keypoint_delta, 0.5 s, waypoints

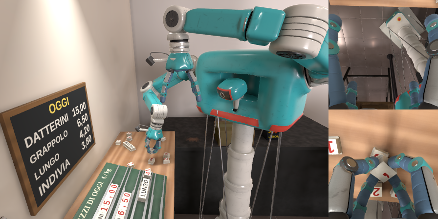R -85 499 871, -22 97 1, 62 13 78, 22, tips 0 -17 123, 17 0 123, 0 19 123, -18 0 123. L 44 142 583, 0 100 0, -68 0 73, 126, tips 0 73 123, 73 0 123, 0 -73 123, -73 0 123. Base. Camera 573, -1 31 95, 100 4 0

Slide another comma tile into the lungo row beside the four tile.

R514512418474488531473495471t500511495i488500494m500485493r514500493 L500500500
